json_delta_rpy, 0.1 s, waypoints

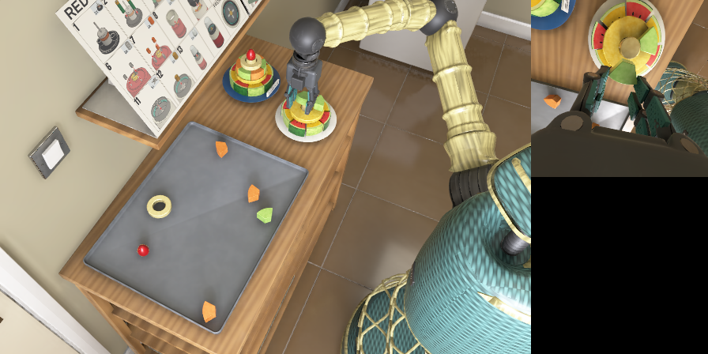R 581 -356 1002, -1 0 -100, -98 21 1, 43. Camera 481 570 2036, 11 -53 -84, -97 -22 1

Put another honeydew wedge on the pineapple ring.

{"arm": {"position": {"x": -0.5, "y": 3.3, "z": -13.4}, "rotation": {"roll": 0.0, "pitch": 0.0, "yaw": -0.5}, "grip": 0.36}}
